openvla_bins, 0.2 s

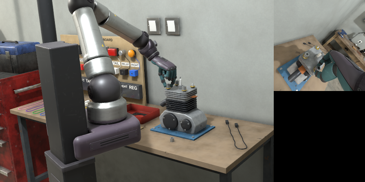R 141 -29 1725, 7 96 27, 93 3 -37, 5, tips 15 32 124, 16 59 125, 7 45 63, -10 43 56, -22 41 51. Base. Camera 1451, -7 -96 -26

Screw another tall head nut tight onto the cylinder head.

128 128 128 133 209 150 0 128 128 128 127 129 128 128 128 128 128 128 128 128 128 128 128 128 128
